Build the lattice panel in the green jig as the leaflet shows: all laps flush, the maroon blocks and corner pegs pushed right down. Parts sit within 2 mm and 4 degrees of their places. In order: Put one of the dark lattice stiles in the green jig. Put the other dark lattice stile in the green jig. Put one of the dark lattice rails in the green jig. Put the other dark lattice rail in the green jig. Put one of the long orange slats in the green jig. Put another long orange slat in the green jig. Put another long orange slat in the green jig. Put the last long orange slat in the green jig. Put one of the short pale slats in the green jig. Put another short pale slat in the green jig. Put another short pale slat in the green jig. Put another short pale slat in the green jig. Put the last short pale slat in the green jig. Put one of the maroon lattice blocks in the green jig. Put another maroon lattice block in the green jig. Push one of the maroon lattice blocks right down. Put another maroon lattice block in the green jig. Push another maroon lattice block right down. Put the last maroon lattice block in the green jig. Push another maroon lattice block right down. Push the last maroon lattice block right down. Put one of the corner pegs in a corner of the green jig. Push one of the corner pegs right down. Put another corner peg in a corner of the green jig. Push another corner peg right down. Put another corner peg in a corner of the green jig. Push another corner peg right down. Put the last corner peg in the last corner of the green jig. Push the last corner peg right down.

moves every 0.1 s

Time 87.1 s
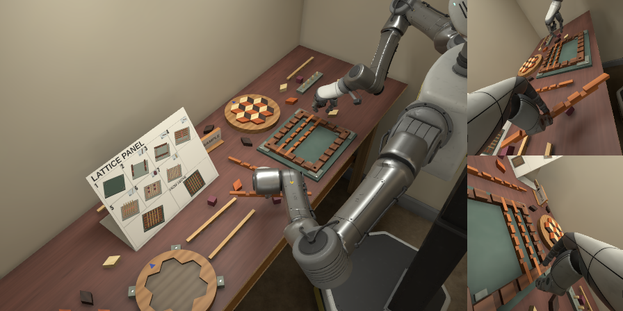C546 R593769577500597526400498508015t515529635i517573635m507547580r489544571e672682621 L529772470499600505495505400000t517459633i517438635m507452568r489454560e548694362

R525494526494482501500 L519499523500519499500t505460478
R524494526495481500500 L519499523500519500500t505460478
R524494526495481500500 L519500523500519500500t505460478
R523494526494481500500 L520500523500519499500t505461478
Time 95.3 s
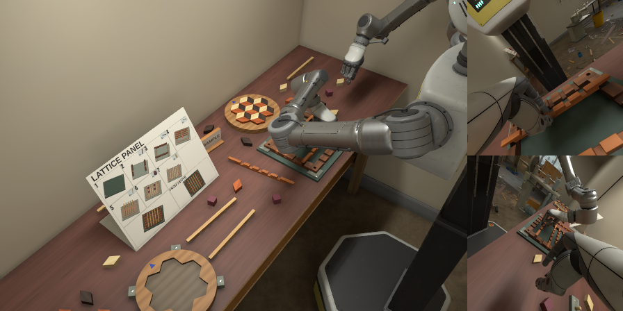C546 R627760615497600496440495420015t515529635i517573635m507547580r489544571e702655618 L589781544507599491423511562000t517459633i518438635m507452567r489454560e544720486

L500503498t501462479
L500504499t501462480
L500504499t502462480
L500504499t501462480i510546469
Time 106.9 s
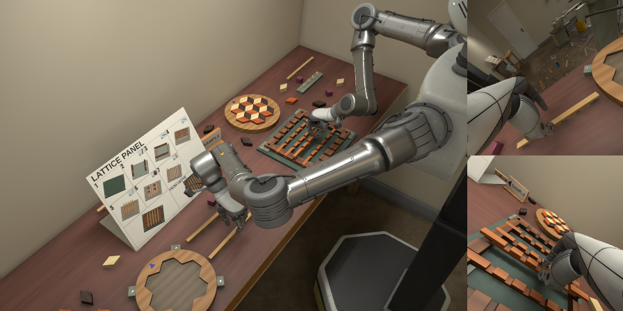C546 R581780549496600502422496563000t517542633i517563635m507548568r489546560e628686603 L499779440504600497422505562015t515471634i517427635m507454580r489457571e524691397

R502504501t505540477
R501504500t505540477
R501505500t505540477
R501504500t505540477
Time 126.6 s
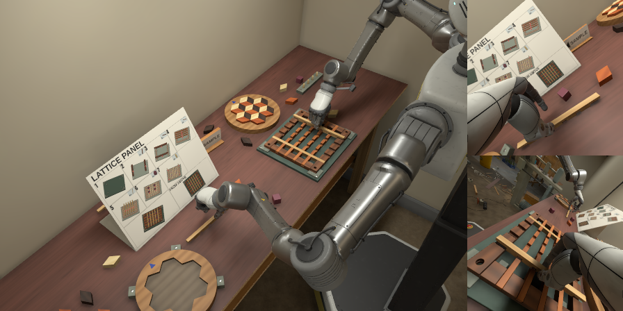C546 R588783567498600499439498421000t517542633i517563635m507549568r489546560e657673618 L481779454496600504574505433016t515472634i516427635m507453580r489457571e550705365

R500504500t504539478
R501504500501500499500t504539478
R502505500t504540478
R501506500t504540478
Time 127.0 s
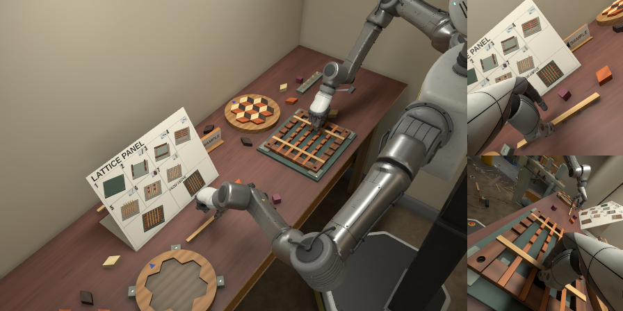C546 R588785566500600501439501421000t517542633i517563635m507549568r489546560e654673617 L481779454496600504574505433016t515472634i516427635m507453580r489457571e550705365

R500504500t504539478
R501503500t504539478
Rt503540478
Rt503540478
Rt503540478
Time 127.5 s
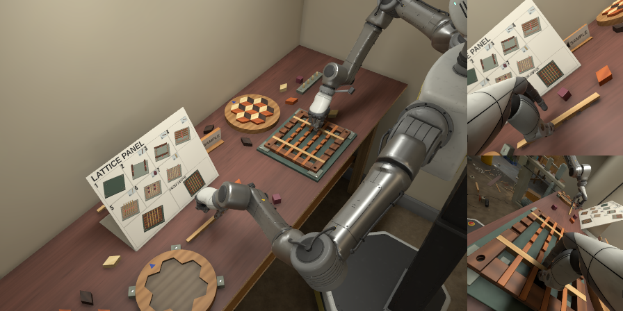C546 R588786566500600501439500421000t517542633i517563634m507549568r489546560e654674617 L481779454496600504574505433016t515472634i516427635m507453580r489457571e550705365

Rt503540478
Rt502533483i507464480
Rt501513495i503485494 L501505500t500497500i500504500
R501501500t500499500i500501500 L501511500
L502516500i500504500
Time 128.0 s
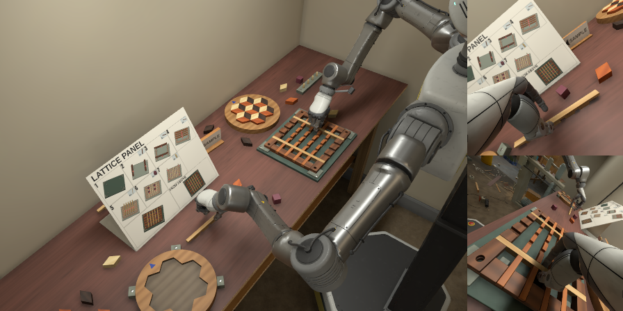C546 R588786566500600501439500421001t517539634i518563635m507549568r489546560e654674617 L481782454496600504574505433012t515470634i516430635m507453580r489457571e550707365

R502502500i499501500 L502517500t500497500i500505500
Rt500500499i499501500 L502513500
R502501500t500499499i500503500 L501508501t500497501i500505500
R501499501t499494500i499507501m500500502r500499503 L501504500t500497501i500505500
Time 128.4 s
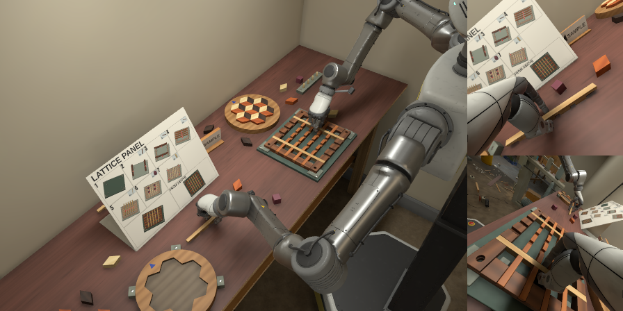C546 R588786566500600501439501421003t517538633i517565634m507549568r489546560e654674617 L481788454496600504574505433007t516467634i517435636m507453580r489457571e551712367

R501496501t499492501i499509501m500496505r500498506 Lt501497500i501505500
R501490500i499509501m500499505r500497507 L502500500t501495500i501505500
R502484500t500497500i500503500m500499508r500498507 Lt501495500i501505500
R505478504i500499500r500499505 Lt501494498i501506498
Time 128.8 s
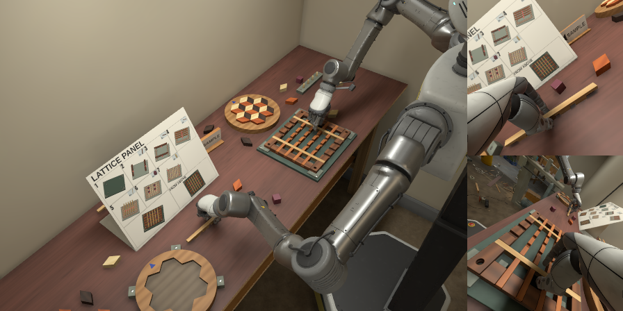C546 R588781567500600501439501421013t515531634i516574635m507547575r489543569e654670617 L481788454496600504574505433002t516464635i518439636m507453580r489457571e551713367

R510473510t500501500i500496500m500500505 L501497500t502477491i504523489m500500497r500500498
R518475520499499500500i500496500r500500502 L501490500t505462480i508537477r500500497
R525480531m500500502 L502480501t506457476i509541473m500500496r500500497
R532484538498500501500m500500502 L506471504500502500500t506457476i509541473m500500497r500500497
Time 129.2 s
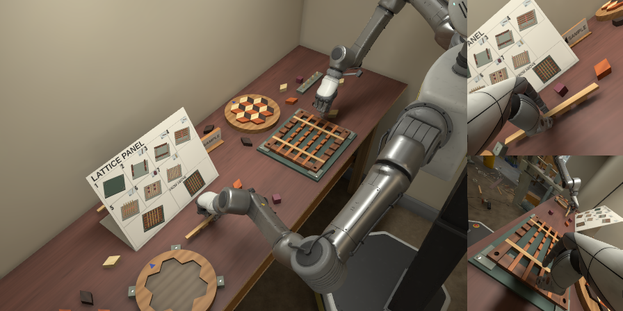C546 R596771577499600500440500420011t515532634i517570635m507547579r489543571e664661619 L482783455496600504574505433000t517461634i518440635m507453577r489457568e551710366

R535487542 L511467510500505500500t506457476m500500497r500500497
R536487543499500500500 L520474519500509500500t505459477m500500497r500500497
R535487542499500500500e544498501 L529484528500514500500t505459477m500500497r500500497
R535488543498500500500e547507500 L534492534500517500500t505459477m500500497r500499497
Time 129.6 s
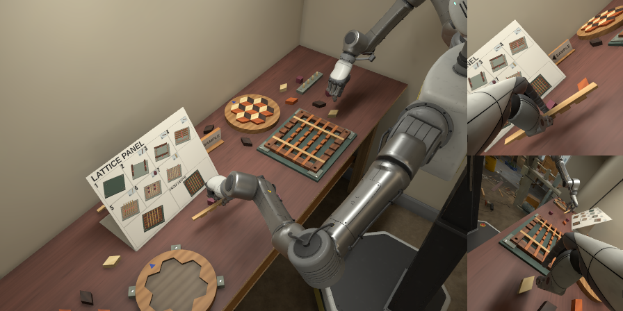C546 R611765595497600498440497420011t515532634i517570635m507547580r489543571e686657621 L491773464496600504562506422000t517461633i517440635m507453573r489456564e548702365

R535489544e542506498 L538497537500519500500t505459477i509543472m500500497r500499497
R533489541 L540499540500520500500t505459477m500500497
R530489536499500500500 L540499540500519500500t505459477m500500497r500499498
R522492526 L540499539501519499500t505459477i509543472m500499497
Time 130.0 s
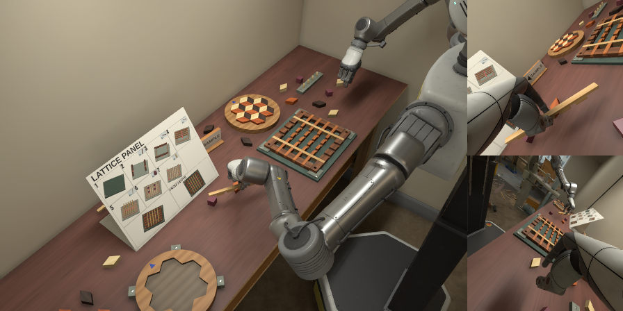C546 R625761612496600496440495421011t515532634i517570635m507547580r489543571e702658619 L508773481497600504537505407000t517460633i518440635m507452569r489455561e543705372

R513495516 L540499539501520499500t505459477r500499499
R506497508500500499500 L539499539500520499500t505459477r499498499
L539499540500520499500t505459477
L540498540501520500500t505459477
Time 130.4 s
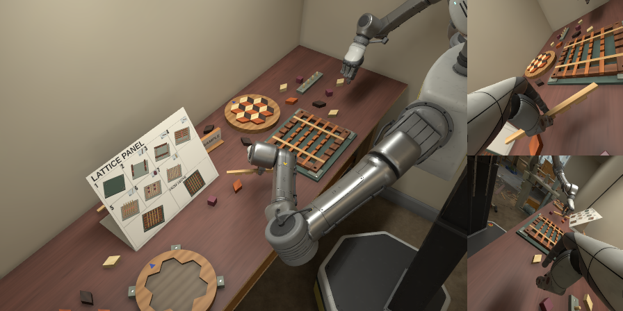C546 R627760615497600496440495420011t515532634i517570635m507547580r489543571e704657619 L525773499499600505508505400000t517460633i518440635m507451568r489453560e537710383

L540498539501519500500t505459477
L540499538500519499500t505459477
R501499499 L539499539500520499500t505459477
L539498539501519500500t505459477
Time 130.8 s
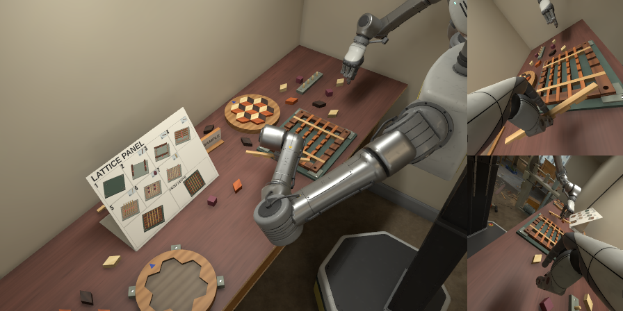C546 R627760615497600496440495420010t515532634i517570635m507547580r489543571e704657619 L543773517501600505479505402000t517460633i518440635m507451568r488453560e530715400

L539498539501519500500t505459477
L539499538500519500500t505459477
L539499538500519499500t505460477
L537499536500518499500t505460477
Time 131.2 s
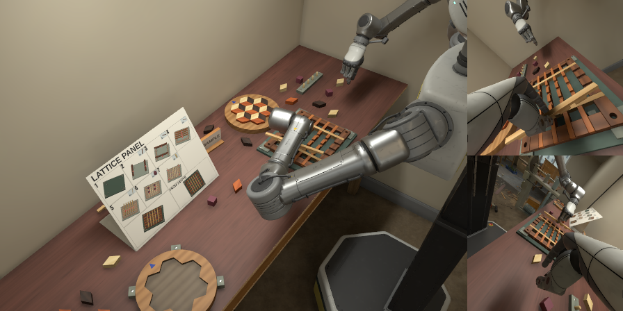C546 R627760615497600496440495420011t515532634i517570635m507547580r489543571e704657619 L560773534503600504452505413000t517460633i518439635m507451568r488453560e526719422

L533501532501516500500t505460477
L524506523501512500500t505460478i510544471
L515511513500507500500t505460478
L507511505501503500500t505460478
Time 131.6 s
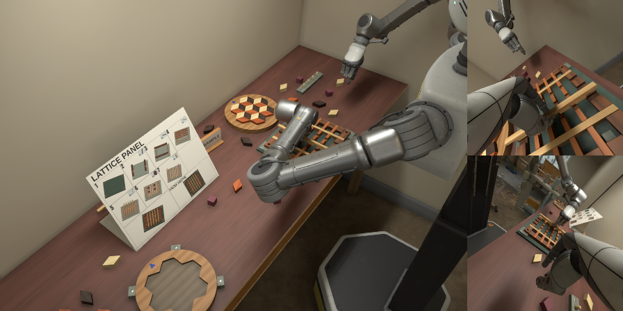C546 R627760615497600496440495420010t515532634i517570635m507547580r489543571e704657619 L569777543503600504439505421000t517460633i517439635m507451568r488453560e527721438

L502509500t505460478i510544471
Lt505460478
L500501499t505460478
Lt505460478
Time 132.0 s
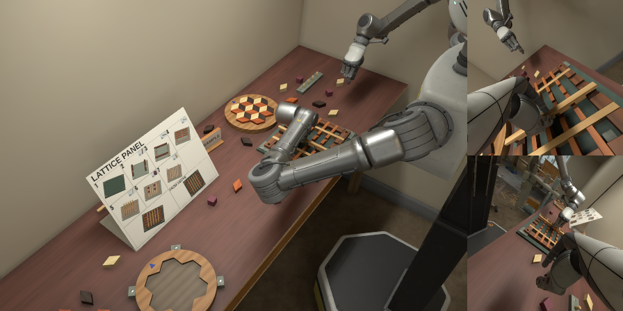C546 R627760615497600496440495420011t515532634i517570635m507547580r489543571e704657619 L569779543503600505438505421000t517460633i517439635m507451568r488453560e528722438

Lt505460478
Lt505460478
Lt504461478
R500498497 L500499498t504461478
R499498497 L499499497t504461478
Lt504460478
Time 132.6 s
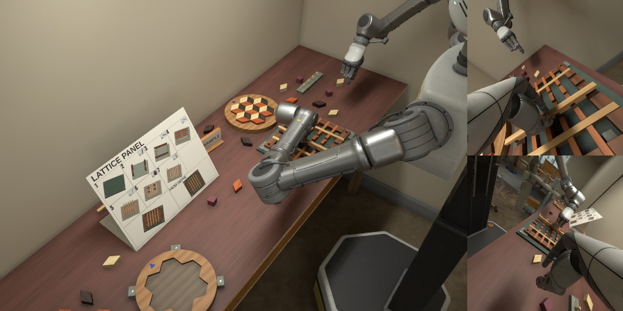C546 R627760615497600496440495420011t515532634i517570635m507547580r489543571e704657619 L569779543503600505438505421000t517460633i517439635m507451568r488453560e528722438

Lt504461478
Lt504461478
Lt504461478
L501500498500500499500t504461478
L501502498501499498500t504461478
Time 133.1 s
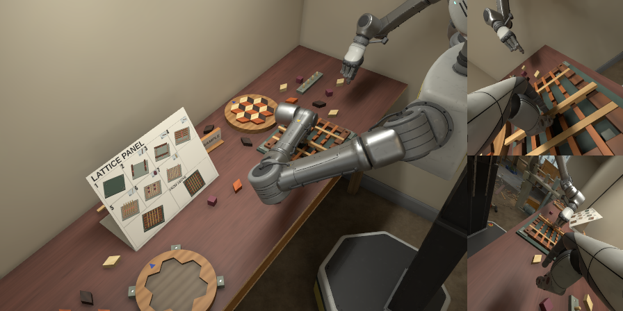C546 R627760615497600496440495420011t515532634i517570635m507547580r489543571e704657619 L569779543504600505439506421000t517460633i517439635m507451568r488453560e528722438

L501503498502499498500t504461478
L501503498t504461478
L500504498501500499500t504461478
L500504499t504461478
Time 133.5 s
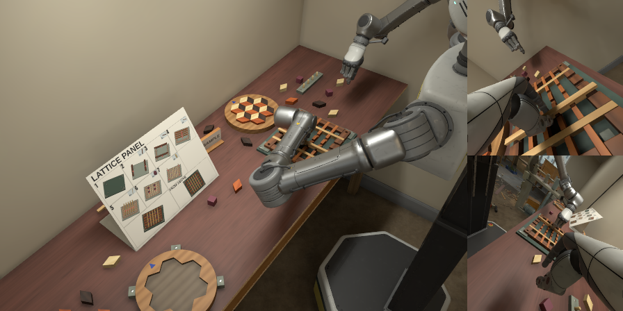C546 R627760615497600496440495420011t515532634i517570635m507547580r489543571e704657619 L569781543506600507439509421000t517460633i517439635m507451568r488453560e528724436

L500504499t504461478
L501504499t504461478i510544470
L501504498t504461478
L500504498t504461478
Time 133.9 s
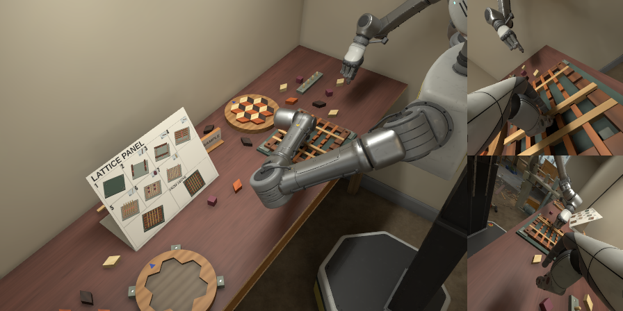C546 R627760615497600496440495420011t515532634i517570635m507547580r489543571e704657619 L569784543506600507439509421000t517460633i517439635m507451568r488453560e529725436

L500504499t504461479
L500504499t504461479
L500503499t504461479
L500503499t504461479
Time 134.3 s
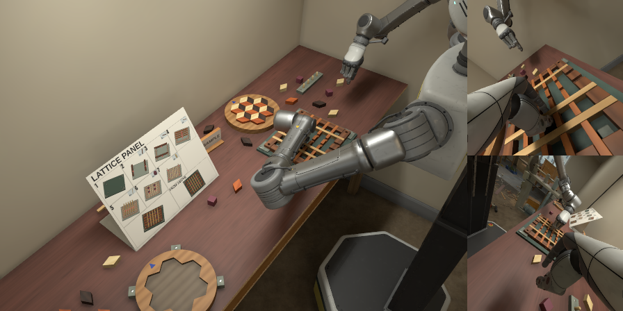C546 R627760615497600496440495420011t515532634i517570635m507547580r489543571e704657619 L569786543506600507439509421000t517460633i518439635m507451568r488453560e530726436

Lt504461479
Lt504461479
R500499498 Lt504461479
Lt504461479
Lt504461479
Rt500497500i500503500 Lt502473488i506531484
R498499498500502500500t499493500i500507500 Lt500493498i501508497
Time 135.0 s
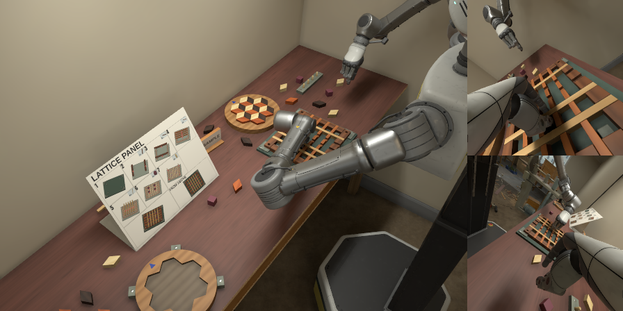C546 R627760615497600496439495421013t515530634i517571635m507547580r489543571e704657619 L569786543506600507439509421000t517461633i518439635m507451568r488453560e530726436

R495499496500505500500t499491500i500509500 Lt500501500i500499500
R491499495500507500500t499493500
R488499494500509500500 Li500499500
R485499493500512500500 Lt500500499
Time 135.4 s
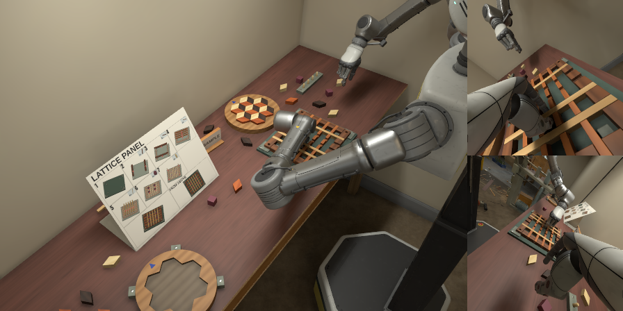C546 R622760613497600496430495429024t514522634i517579635m507547580r489543571e704657619 L569786543506600507439509421003t516462633i517436636m507451568r488453560e530726436

R484499492501513501500 L501498499t500503499i500497499
R484500492501514501500 L501496499t499508500i499493499m500501505r500502504
R483500491500515500500 L500493499t498511501i499488500m500501504r500501505
R482499491500515500500 L500489498t498510501i499489500m500501508r500501506
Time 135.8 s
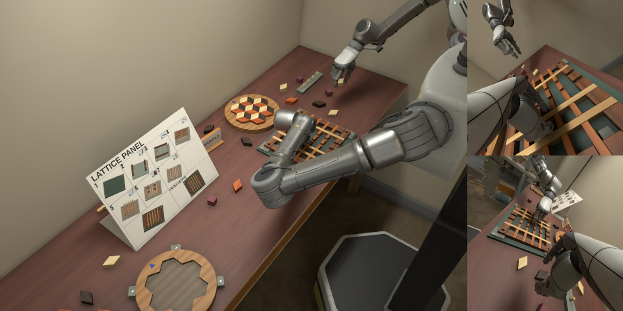C546 R614760610497600497416495445025t514522634i517579635m507547580r489543571e702657619 L569784543506600507439509421015t515471634i517427635m507453572r488454564e529726436

R482499492501515501500 L499484497500499500500i500494501m500500505r501501506
R482500491501515501500 L497478492500498499500m500499504r501501505
R482500491500515501500 L493476484499495498500m500500502r501502504
R482499491500515501500 L486481473497491497500m500500502
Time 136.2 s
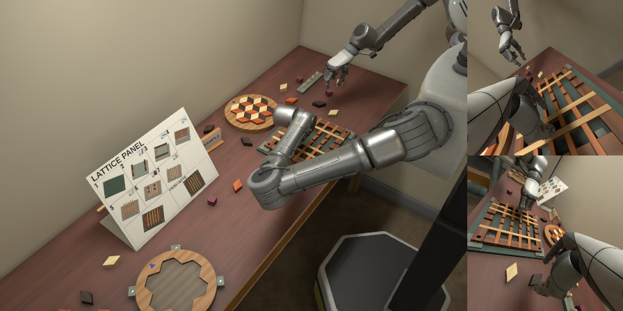C546 R606761607496600498406495466025t514522634i517579635m507547580r489543571e699657620 L567775538507600506444509417021t514475634i517423636m507453577r490456570e527722432

R482499491501515500500 L481488464496487496500m500500502
R482499490501515500500 L477493457496485494500m500500502r500500501
R482499491501515501500 L475495454497484493500m500500502
R482500491501514501500 L475496453497483493500
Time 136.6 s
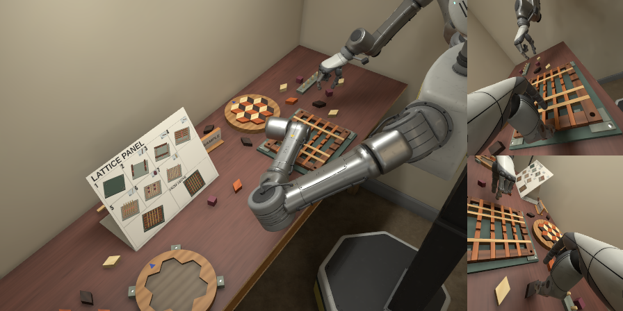C546 R598761604495600499401495488025t514522634i517579635m507547580r489543571e693657620 L557772519515599504466508406022t514476634i517423636m507453579r490456571e527716411

R482500492500515500500 L475496453497483493500
R482500492500515500500 L475496454497484493500
R482500492501515500500 L475496453497484493500
R482500491501515501500 L475496453498484493500
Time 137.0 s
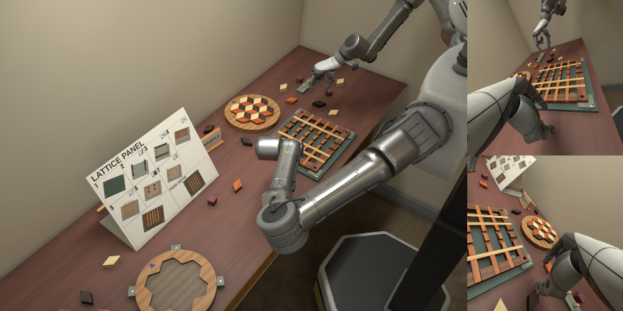C546 R590761601495600500401495511025t514522634i517579635m507547580r489543571e683657621 L546770499524597505491507401022t514476634i517423636m507453580r490456571e532706389

R482500492501514501500 L475496453499483493500
R484500492501513500500 L476496454499483493500
R485500493501513500500 L476496454499484493500
R486500494500512500500 L478496457500485493500
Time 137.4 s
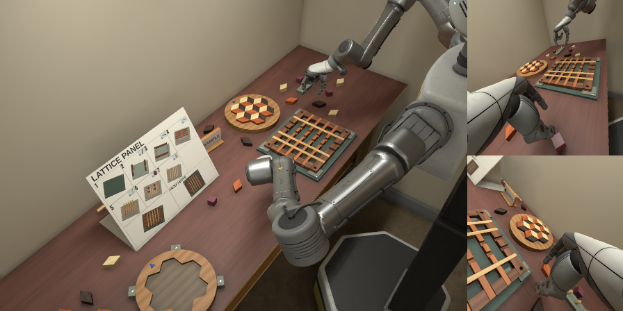C546 R582762597496600501405495531025t514522634i517579635m507547580r489543571e673658620 L535768479533594511517506402022t514476634i517423636m507453580r490456571e539689371

R489500495500510500500 L481497464500487494500e509465485
R493500496501507501500 L487497475500491496500
R496500498501504501500 L493498485500495498500
R499499499500502500500 L498499493
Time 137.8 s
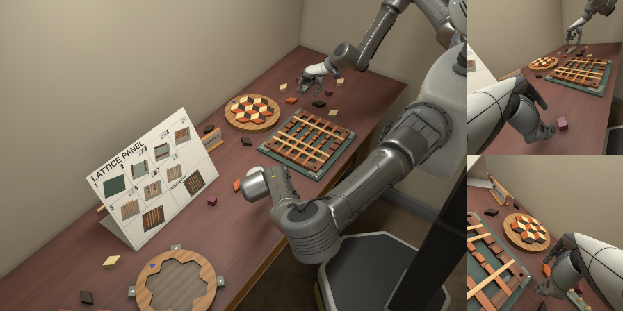C546 R579762596495600502408495540025t514522634i517579635m507547580r489543571e668660620 L530767469536592516530505405022t514476634i517423636m507453580r490456571e542677366

R500499500
hold
hold
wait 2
R502499501 L503499501
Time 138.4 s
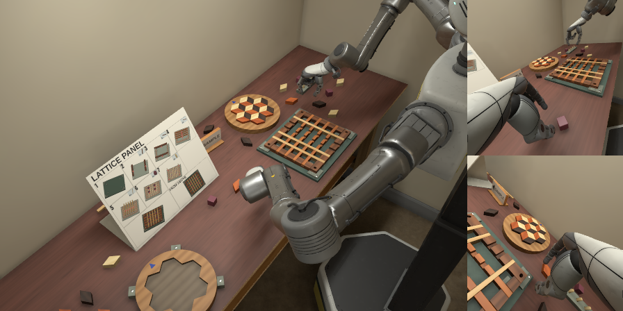C546 R579762596496600502408495540025t514522634i517579635m507547580r489543571e667660620 L530767469536592516529505405022t514476634i517423636m507453580r490456571e542677366

L503499502
R502500501
hold
hold
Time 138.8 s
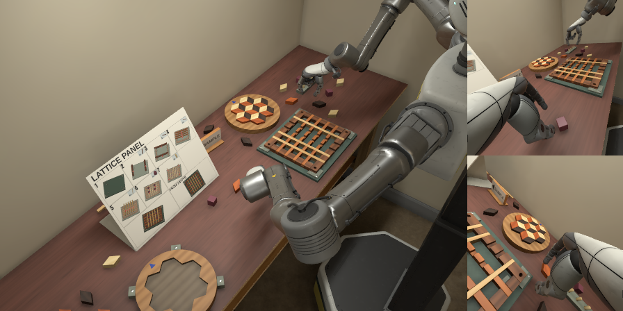C546 R579762597496600502408495540025t514522634i517579635m507547580r489543571e667660620 L530767470536592516529505404022t514476634i517423636m507453580r490456571e542677366

hold
B500502499
B500507498
R501499499 B500515496
B500523494
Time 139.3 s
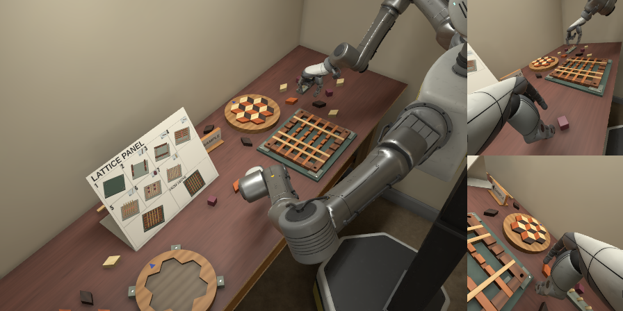C546 R578762595495600502409495541025t514522634i517579635m507547580r489543571e666660617 L529767469536592515529505404022t514476634i517423636m507453580r490456571e540677364

B501530492
B501537490
B501544488
B501550486
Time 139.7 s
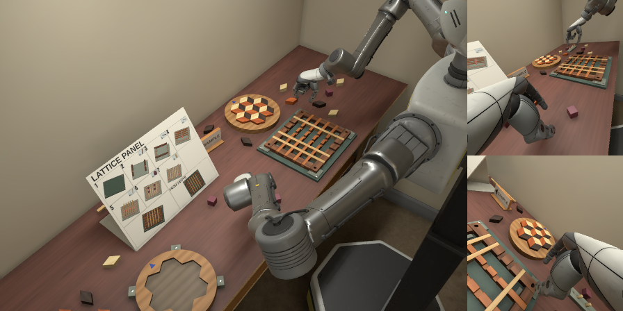C546 R572762585495600502410495543025t514522634i517579635m507547580r489543571e661660605 L518767460536592514526505403022t514476634i517423636m507453580r490456571e526677356

B501555485
B501559484
B502563483
B502566482
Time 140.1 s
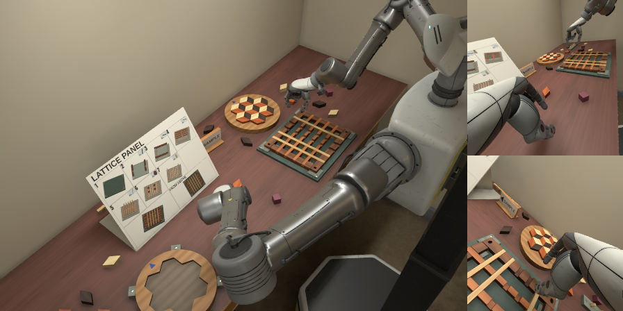C546 R561762570496600502412495548025t514522634i517579635m507547580r489543571e651660586 L501767448537592513521505402022t514476634i517423636m507453580r490456571e505677344

B502568481
B502569481
B502569481
B502569481
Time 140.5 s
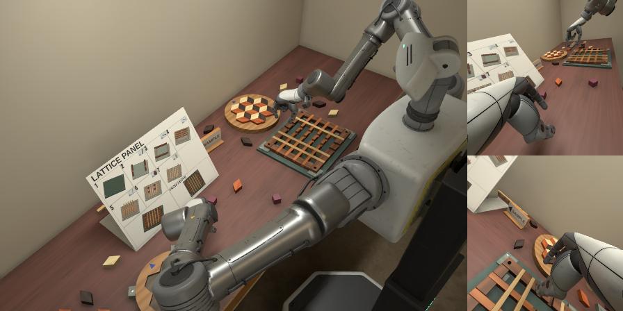C546 R547762553496600503415495553025t514522634i517579635m507547580r489543571e638660563 L481767435538592511515505401022t514476634i517423636m507453580r490456571e478677330

B502566482
B502564483
B501561484
B501556485
